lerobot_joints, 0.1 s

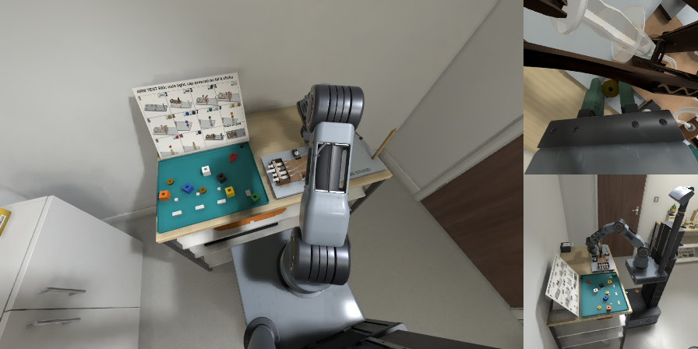R joints 23 43 88 -25 58 122, 492 -256 64, -24 -29 -93, -77 64 0, 25. Torso joints 466. Base. Camera 8 145 682, 54 -17 -82, -30 -95 0
{"j1.pos": 23.0, "j2.pos": 43.5, "j3.pos": 87.7, "j4.pos": -24.8, "j5.pos": 58.2, "j6.pos": 121.7, "grip.pos": 27, "t1.pos": 466.0, "forward.pos": 0.0, "left.pos": 0.0, "turn_left.pos": 0.0}

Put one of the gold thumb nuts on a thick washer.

{"j1.pos": 23.1, "j2.pos": 43.8, "j3.pos": 87.1, "j4.pos": -24.3, "j5.pos": 59.0, "j6.pos": 122.9, "grip.pos": 0, "t1.pos": 466.0, "forward.pos": 0.0, "left.pos": 0.0, "turn_left.pos": 0.0}
